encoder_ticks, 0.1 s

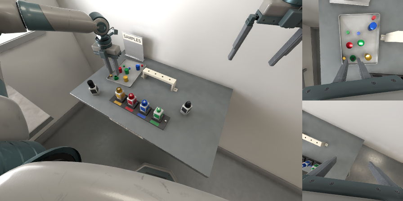R joints 120 42 -103 101 -68 93 -124, 583 -242 268, 0 0 -100, 0 -100 0, 128. L joints 109 52 -122 100 99 -72 40, 605 363 54, 0 0 -100, -7 -100 0, 35. Torso joints 673. Base. Camera 126 18 537, 56 14 -81, 25 -97 0
3410,2530,872,3194,1279,3107,642,128,3290,2641,661,3188,3173,1232,2498,35,673,0,0,2048

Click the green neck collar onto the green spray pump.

3410,2530,872,3194,1279,3107,642,128,3286,2639,660,3188,3171,1236,2500,35,673,0,0,2048
